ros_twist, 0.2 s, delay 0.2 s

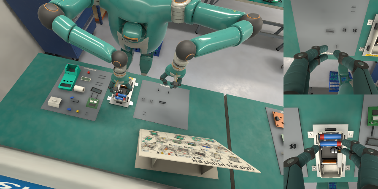R 470 12 74, 14 0 -99, 4 -100 1, 52, tips 0 -36 146, 12 33 146, -12 33 146. L 411 262 169, 0 0 -100, 0 -100 0, 12, tips 0 15 146, 12 -14 147, -12 -14 147. Base. Camera 815 155 761, -46 -3 -89, -21 98 8

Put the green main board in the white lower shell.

right_twist: {linear: {x: 0.011, y: -0.020, z: -0.001}, angular: {x: 0.02, y: 0.05, z: -0.22}}
right_gripper: {position: 0.050}
right_thumb: {thumb_x: 0.000, thumb_y: 0.000, thumb_z: 0.000}
right_index: {index_x: 0.000, index_y: 0.000, index_z: 0.000}
right_middle: {middle_x: 0.000, middle_y: 0.000, middle_z: 0.000}
left_twist: {linear: {x: 0.000, y: 0.000, z: 0.000}, angular: {x: 0.00, y: 0.00, z: 0.00}}
left_gripper: {position: 0.012}
left_thumb: {thumb_x: 0.000, thumb_y: 0.000, thumb_z: 0.000}
left_index: {index_x: 0.000, index_y: 0.000, index_z: 0.000}
left_middle: {middle_x: 0.000, middle_y: 0.000, middle_z: 0.000}
cmd_vel: {linear: {x: 0.000, y: 0.000}, angular: {z: 0.00}}
